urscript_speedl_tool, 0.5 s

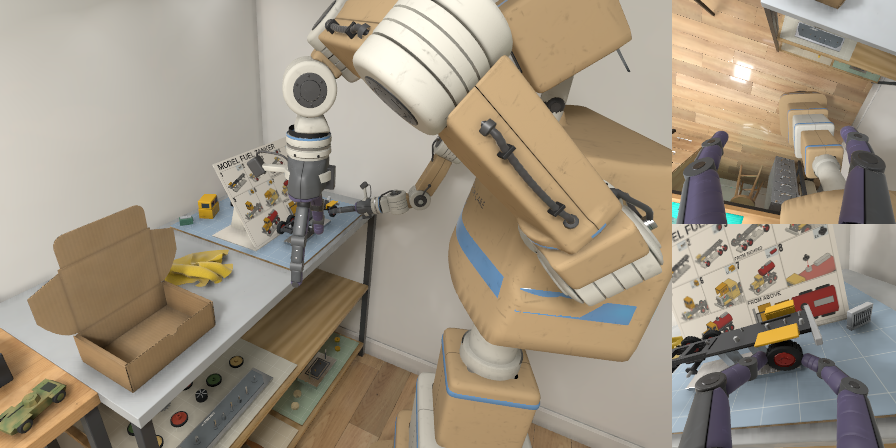R 19 624 1301, -88 33 34, 45 34 82, 38, tips 0 -27 146, 0 28 146. L -31 313 519, 0 100 0, 17 0 99, 126, tips 0 75 146, 0 -74 147. Base. Camera 690, 1 46 89, 100 -3 0

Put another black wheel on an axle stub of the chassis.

speedl(in_tool([0.000, 0.000, 0.001, 0.00, 0.00, 0.00]), a=5) # right
rq_move(158) # right
set_thumb([0.000, -0.021, 0.002]) # right
set_index([0.000, 0.020, 0.002]) # right
speedl(in_tool([0.001, 0.000, 0.000, 0.00, 0.00, 0.00]), a=5) # left
rq_move(0) # left
set_thumb([0.000, 0.000, 0.000]) # left
set_index([0.000, 0.000, 0.000]) # left
set_base([0.000, 0.000, 0.000])
